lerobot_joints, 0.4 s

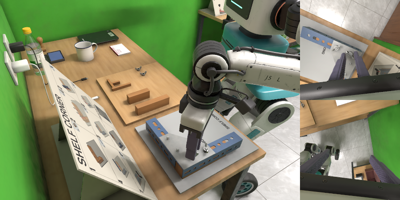R joints 146 71 -113 106 -64 114 -143, 350 -380 296, 0 0 -100, 0 -100 0, 128. L joints 76 79 -70 94 88 -97 160, 421 488 94, 0 0 -100, 57 82 0, 27. Torso joints 288. Base. Camera 570 831 548, -8 -77 -63, -99 11 0
{"right_j1.pos": 146.1, "right_j2.pos": 71.1, "right_j3.pos": -113.3, "right_j4.pos": 106.2, "right_j5.pos": -64.2, "right_j6.pos": 113.9, "right_j7.pos": -143.1, "right_grip.pos": 100, "left_j1.pos": 76.0, "left_j2.pos": 78.9, "left_j3.pos": -69.9, "left_j4.pos": 93.8, "left_j5.pos": 87.8, "left_j6.pos": -96.6, "left_j7.pos": 159.6, "left_grip.pos": 21, "t1.pos": 287.6, "forward.pos": 0.0, "left.pos": 0.0, "turn_left.pos": 0.0}

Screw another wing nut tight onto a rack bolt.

{"right_j1.pos": 146.1, "right_j2.pos": 71.1, "right_j3.pos": -113.3, "right_j4.pos": 106.2, "right_j5.pos": -64.3, "right_j6.pos": 113.9, "right_j7.pos": -143.1, "right_grip.pos": 100, "left_j1.pos": 74.8, "left_j2.pos": 79.0, "left_j3.pos": -70.1, "left_j4.pos": 93.9, "left_j5.pos": 87.5, "left_j6.pos": -95.2, "left_j7.pos": 165.6, "left_grip.pos": 0, "t1.pos": 287.6, "forward.pos": 0.0, "left.pos": 0.0, "turn_left.pos": 0.0}
